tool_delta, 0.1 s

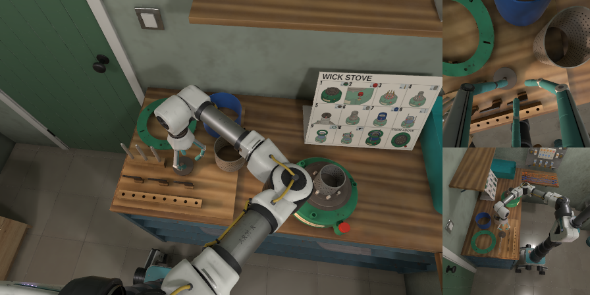R -158 920 417, 0 100 -1, 57 -1 -82, 46, tips 0 -29 199, 25 15 200, -26 15 199. Base. Camera 1893, -4 89 45, 100 4 0

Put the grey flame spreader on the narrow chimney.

R476474544501500500499t500500500i500500500m501500500 B500500500
